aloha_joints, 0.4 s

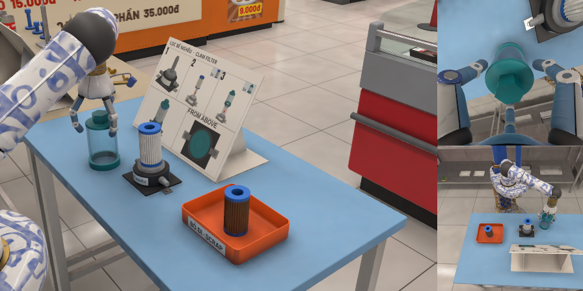R joints 24 57 66 84 -53 73 -147, 575 127 917, 0 0 -100, -97 -25 0, 86, tips 0 -51 147, 45 26 147, -44 26 147. Torso joints 508. Base. Camera -310 -701 1498, 78 41 -48, 48 -88 2
[0.412, 0.991, 1.146, 1.468, -0.924, 1.280, -2.562, 0.61, 0.000, -0.051, 0.147, 0.045, 0.026, 0.147, -0.044, 0.026, 0.147, 0.508, 0.000, 0.000, 0.000]

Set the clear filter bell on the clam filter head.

[0.412, 0.991, 1.146, 1.468, -0.924, 1.280, -2.562, 0.39, 0.000, -0.017, 0.138, 0.004, 0.003, 0.132, -0.004, 0.002, 0.132, 0.508, 0.000, 0.000, 0.000]
